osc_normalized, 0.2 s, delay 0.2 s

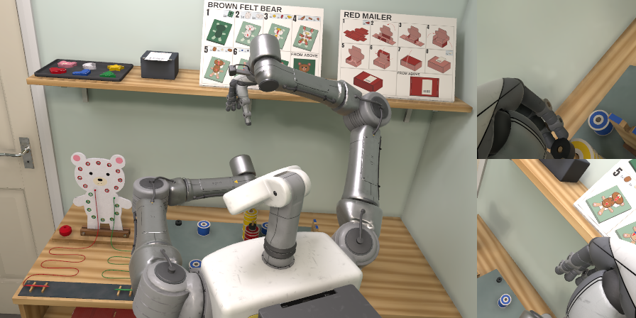R 532 -92 632, 0 0 -100, 100 0 0, 104, tips 9 -10 133, 25 112 135, 7 113 135, -11 113 131. L 654 -228 213, 1 -1 -100, -75 66 -2, 20, tips 15 -32 134, 26 -68 135, 7 -68 135, -11 -47 60. Base. Camera -502 352 1058, 81 -36 -46, -37 -93 7

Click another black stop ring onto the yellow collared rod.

[0.000, 0.000, 0.000, 0.000, 0.000, 0.000, -1.00, 0.000, 0.000, 0.000, 0.000, 0.000, 0.000, 0.000, 0.000, 0.000, 0.000, 0.000, 0.000, -0.001, 0.000, -0.016, 0.000, 0.000, 0.000, 0.66, 0.000, 0.081, 0.019, 0.000, -0.039, 0.012, 0.001, -0.037, 0.013, 0.000, 0.000, 0.000, 0.000, 0.000, 0.000]
